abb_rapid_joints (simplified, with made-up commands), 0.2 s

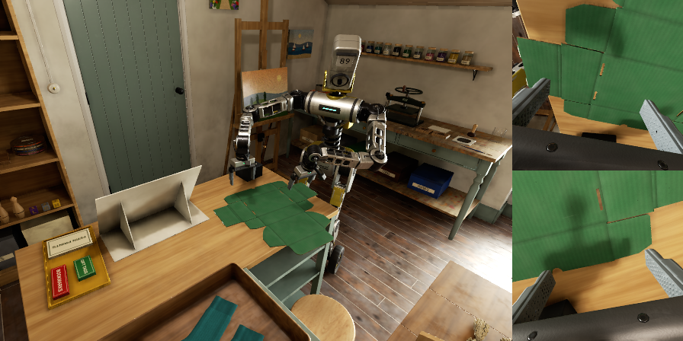R joints 77 34 -86 64 81 -82 -34, 557 -243 102, 0 0 -100, 90 -43 0, 110. L joints 61 20 -65 83 79 -91 120, 450 23 122, -17 -30 -94, 90 -45 -1, 110. Torso joints 457. Base. Camera 1580 475 845, -74 -46 -48, -55 84 4
T_ROB_R: MoveAbsJ [76.5,33.8,-85.5,64.2,81.2,-82.4,-33.9], v10, fine, tool0;
T_ROB_R: g_MoveTo 110.0;
T_ROB_L: MoveAbsJ [60.8,20.1,-64.6,83.0,78.9,-90.6,119.6], v10, fine, tool0;
T_ROB_L: g_MoveTo 110.0;
Set_torso [457.1];
Set_base [0.0,0.0,0.0];

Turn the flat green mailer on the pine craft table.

T_ROB_R: MoveAbsJ [76.5,33.8,-85.5,64.3,81.2,-82.5,-33.9], v10, fine, tool0;
T_ROB_L: MoveAbsJ [65.0,13.9,-69.7,80.5,75.2,-92.2,125.2], v150, fine, tool0;
